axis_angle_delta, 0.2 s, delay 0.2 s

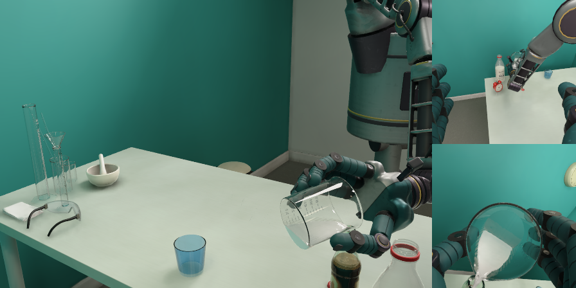R 862 -673 1108, 39 -91 11, -79 -27 55, 95, tips 0 -63 232, 37 50 234, 0 61 234, -37 52 234. L 576 -15 1329, 54 -82 -16, -84 -55 -2, 202, tips 0 120 232, 37 -117 234, 0 -117 234, -37 -117 234. Camera 1538 -988 1484, -94 16 -31, 17 98 -2

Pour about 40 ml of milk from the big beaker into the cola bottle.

right position: 0.0 -0.1 -0.5; rotation: 0.97 0.21 -0.07 5.7; gripper: 8.0; thumb: 0.0 2.1 -0.3; index: 0.0 -1.1 -0.2; middle: 0.0 -1.0 -0.1; ring: 0.0 -1.1 -0.2
left rotation: -0.43 -0.90 -0.02 0.1
